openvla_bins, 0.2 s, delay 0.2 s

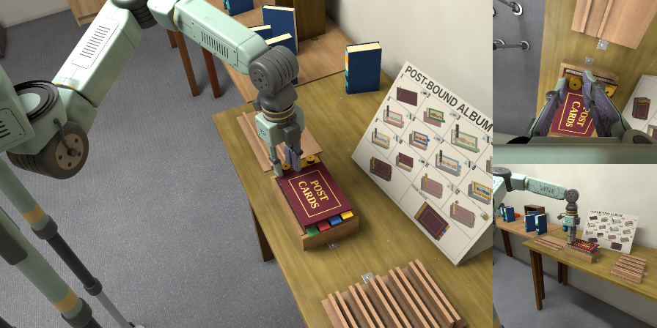R 85 1 998, 15 69 71, 83 -48 29, 27. Camera 817, -15 -69 -71

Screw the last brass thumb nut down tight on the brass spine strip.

128 128 128 128 128 128 0
